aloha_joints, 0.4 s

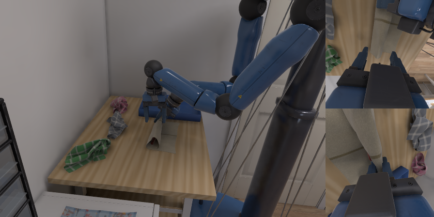R joints -23 -9 108 -16 -74 -56, 463 -119 44, 48 -8 -87, 86 -15 48, 18. L joints -28 20 90 2 -115 -70, 479 -1 122, -9 1 -100, -99 14 9, 66. Torso joints 780. Base. Camera 480 828 583, -3 -90 -44, -100 0 6
[-0.484, 0.358, 1.574, 0.032, -2.013, -1.214, 0.71, -0.394, -0.159, 1.877, -0.272, -1.289, -0.985, 0.20, 0.780, 0.000, 0.000, 0.000]

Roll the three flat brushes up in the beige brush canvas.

[-0.484, 0.358, 1.574, 0.032, -2.013, -1.214, 0.71, -0.331, -0.071, 1.828, -0.151, -1.475, -1.067, 0.16, 0.780, 0.000, 0.000, 0.000]
